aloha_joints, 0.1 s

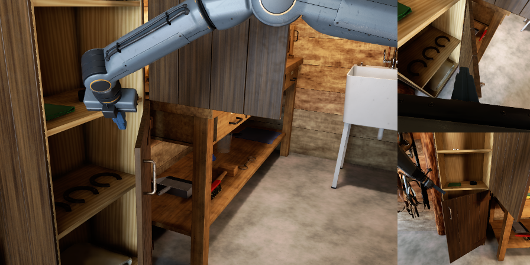R joints -56 71 48 -53 62 104, 642 589 961, 67 -27 -69, -37 -93 0, 0. Torso joints 739. Camera -436 739 1306, 89 -32 -32, -33 -94 3
[-0.978, 1.236, 0.840, -0.922, 1.082, 1.817, 0.00, 0.739]

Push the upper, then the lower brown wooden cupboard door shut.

[-0.983, 1.343, 0.710, -0.918, 1.092, 1.804, 0.00, 0.739]
